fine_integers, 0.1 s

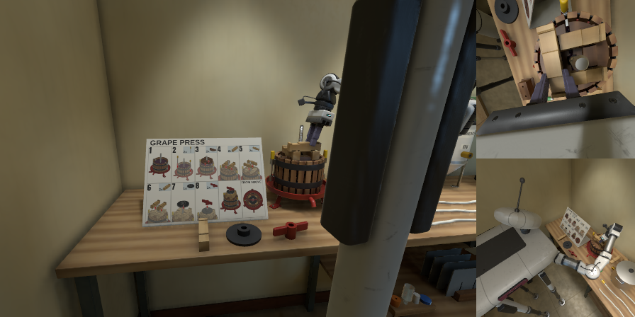R 705 -178 250, -3 31 -95, 99 -12 -7, 28. Base. Camera -17 314 407, 93 -26 -26, -27 -96 1
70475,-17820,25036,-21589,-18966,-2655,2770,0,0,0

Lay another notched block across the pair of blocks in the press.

70480,-17808,24170,-21583,-18961,-2656,0,-2,0,0
